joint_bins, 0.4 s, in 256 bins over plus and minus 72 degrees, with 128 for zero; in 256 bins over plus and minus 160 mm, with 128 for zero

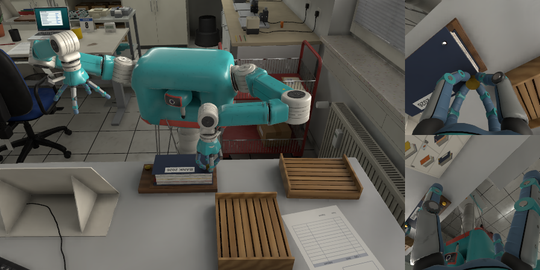R joints 101 84 -57 115 -57 108 51, 357 -301 1063, -1 2 -100, -98 -19 1, 126, tips 0 -72 124, 96 0 109, 0 72 124, -96 0 109. L joints 87 57 -73 120 -87 87 -166, 396 171 850, 1 0 -100, -40 92 0, 18, tips 0 16 123, 15 0 123, 0 -16 123, -17 0 123. Torso joints 321. Base. Camera 1230 325 1583, -80 -17 -57, -19 98 -2

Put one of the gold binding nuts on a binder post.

128 128 128 128 128 128 128 255 128 128 128 128 128 128 128 128 128 128 128 128 130 128 127 128 129 127 145 48 128 139 132 145 129 136 130 112 135 110 129 136 126 128 128 128
